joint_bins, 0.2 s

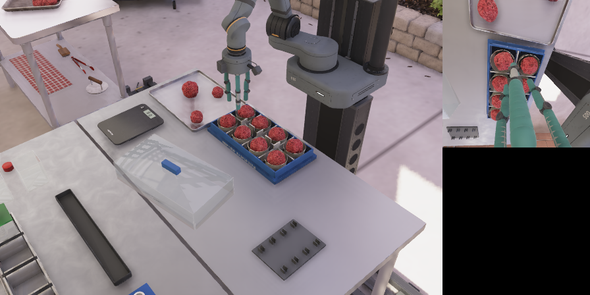R joints 76 -88 13 125 -13 48 37, 372 -95 136, 0 0 -100, -61 -79 0, 54. Torso joints 784. Base. Camera 1223 944 1092, -44 -60 -66, -78 62 -5

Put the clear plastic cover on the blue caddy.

112 142 141 105 123 139 101 95 128 128 128 128
